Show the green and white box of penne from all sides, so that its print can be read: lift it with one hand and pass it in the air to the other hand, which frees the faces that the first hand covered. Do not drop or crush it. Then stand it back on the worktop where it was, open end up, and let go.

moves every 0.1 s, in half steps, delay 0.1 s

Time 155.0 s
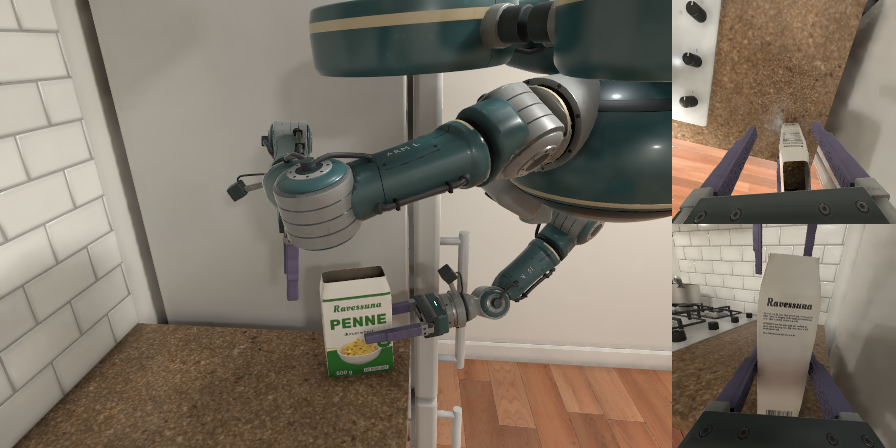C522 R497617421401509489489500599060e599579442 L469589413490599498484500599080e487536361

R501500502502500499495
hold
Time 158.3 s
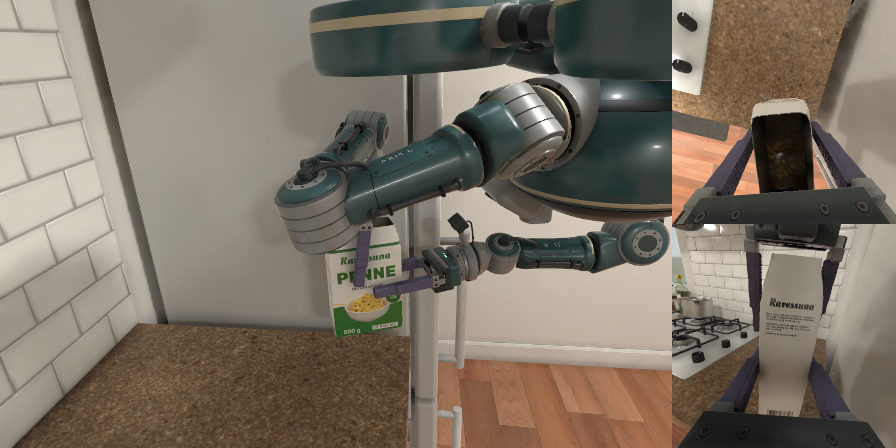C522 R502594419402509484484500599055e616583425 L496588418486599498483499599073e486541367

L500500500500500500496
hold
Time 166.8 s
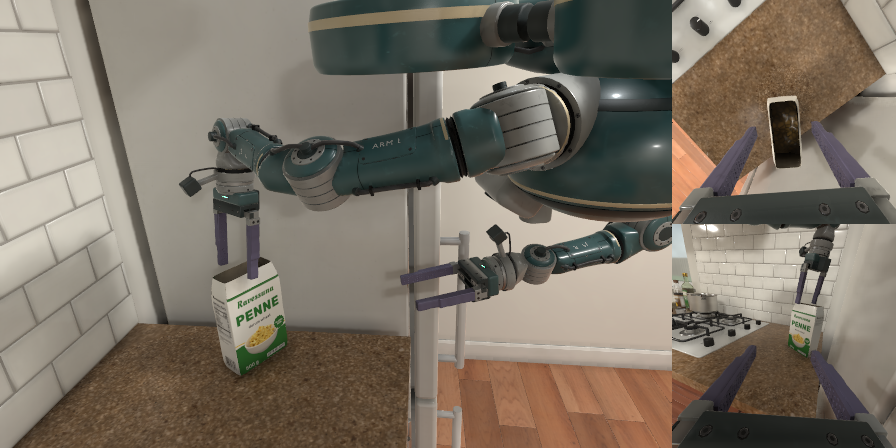C522 R519601422402509484484500599080e631584440 L444587429490599490426499568080e486537394

L563452470e487486432
L568476464e491490431
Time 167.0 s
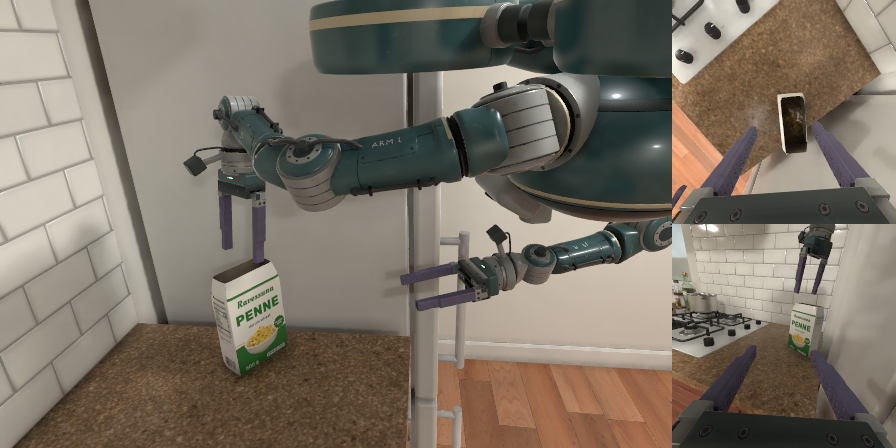C522 R519601422402509484484500599080e632584440 L448579427489599490426499568080e485536390

L564490465e496490438
L548496475e498490460
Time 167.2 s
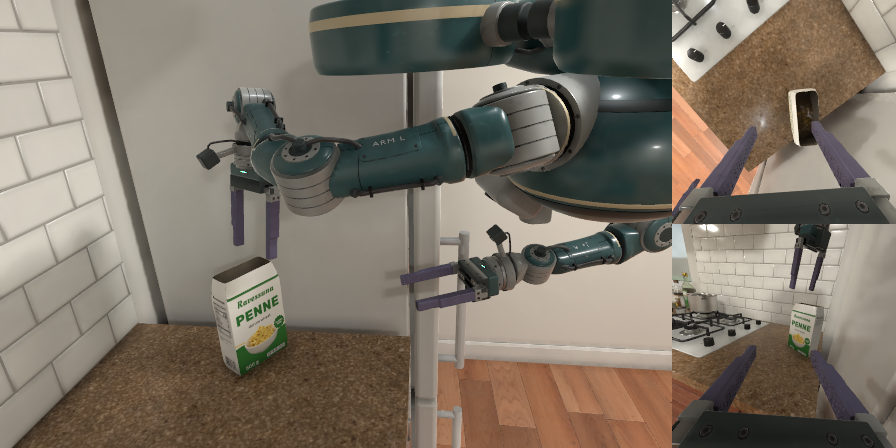C522 R519601422402509484484500599080e632585440 L456577422489599489426499568080e483534380

hold
L509500496
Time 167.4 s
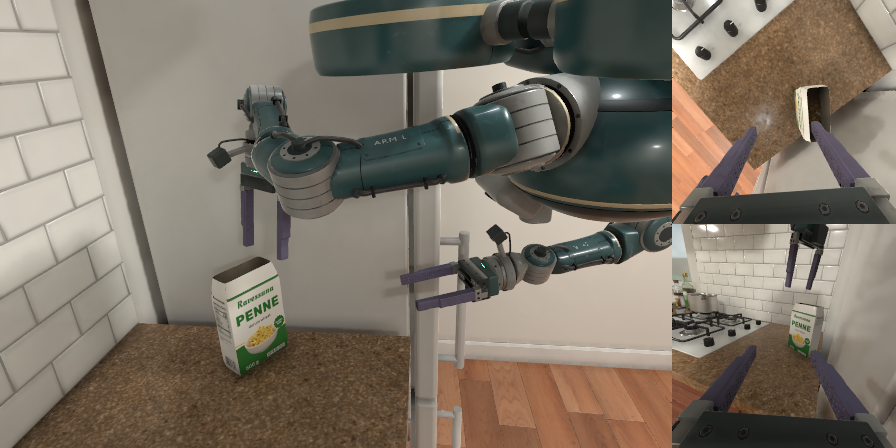C522 R519601422402509484484500599080e632584440 L459577421489599489426499568080e483534378

hold
hold
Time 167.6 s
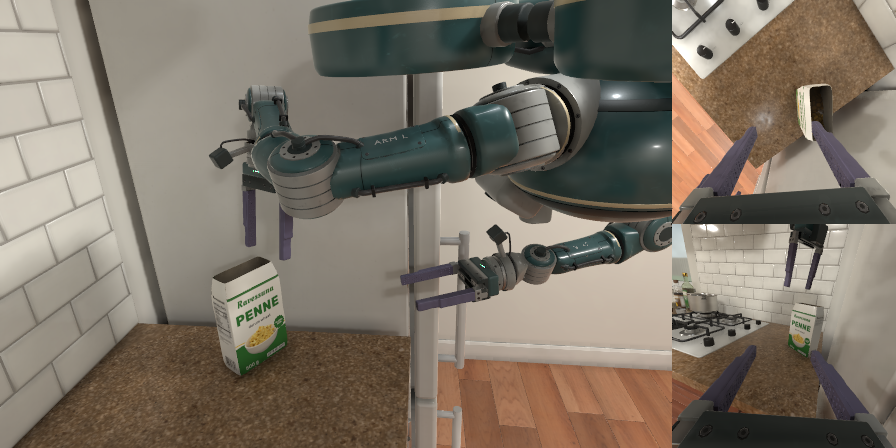C522 R519601422402509484484500599080e632584440 L459577421490599489426500568080e483533377

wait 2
L500502500
hold
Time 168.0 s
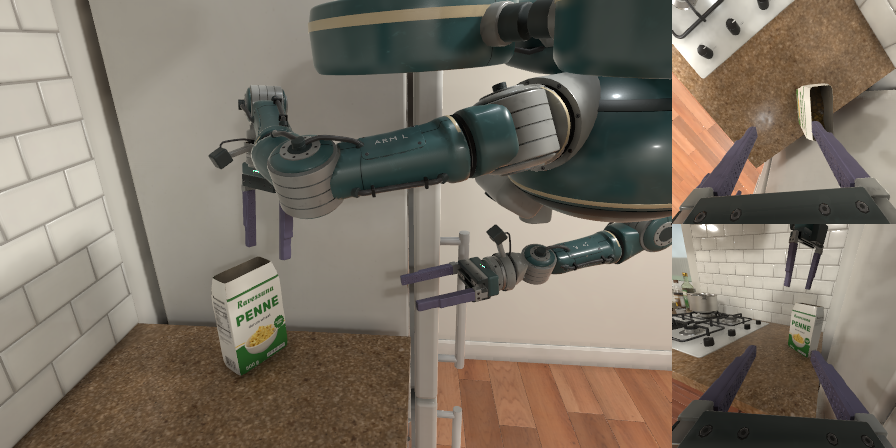C522 R519601422402509484484500599080e632584440 L459577421490599489426500568080e483533377

hold
hold
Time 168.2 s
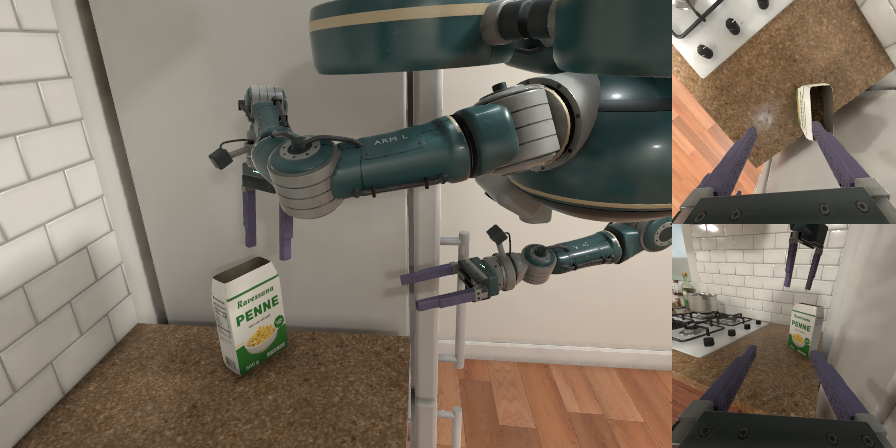C522 R519601422402509484484500599080e632584440 L459577421490599489426500568080e483533377

hold
hold
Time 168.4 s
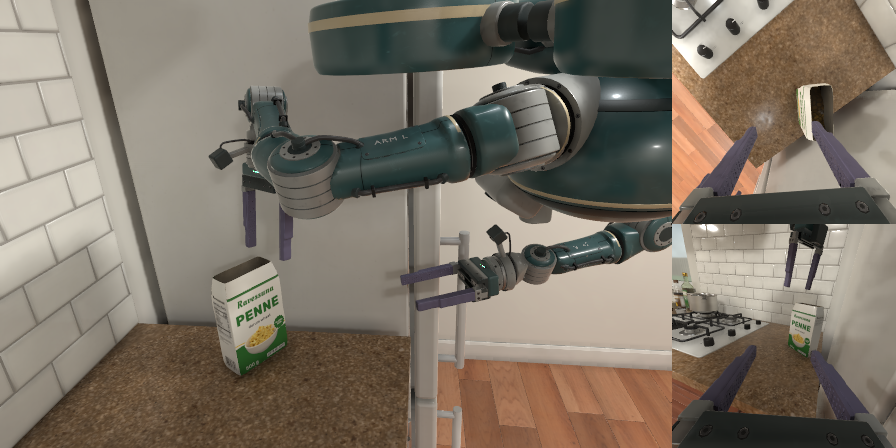C522 R519601422402509484484500599080e632584440 L459577421490599489426500568080e483533377

hold
hold
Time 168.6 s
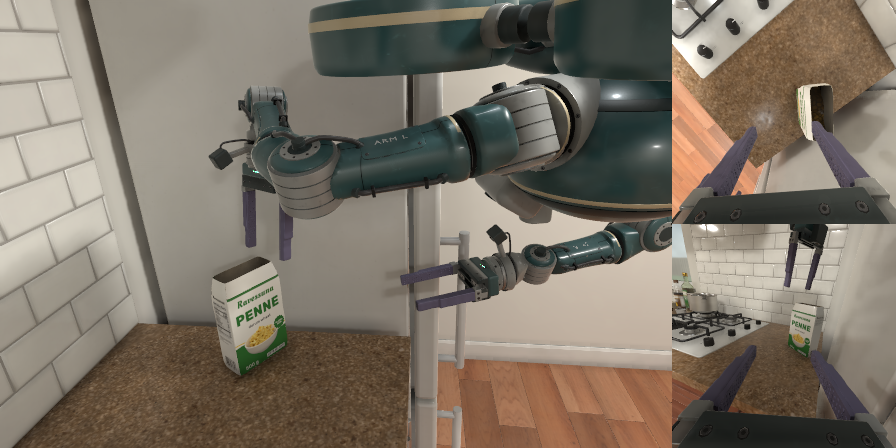C522 R519601422402509484484500599080e632584440 L459577421490599489426500568080e483533377

hold
hold
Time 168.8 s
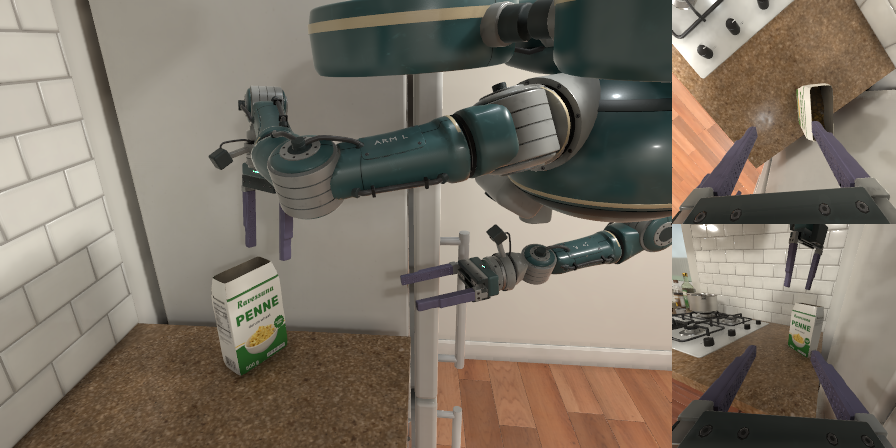C522 R519601422402509484484500599080e632584440 L459577421490599489426500568080e483533377

done
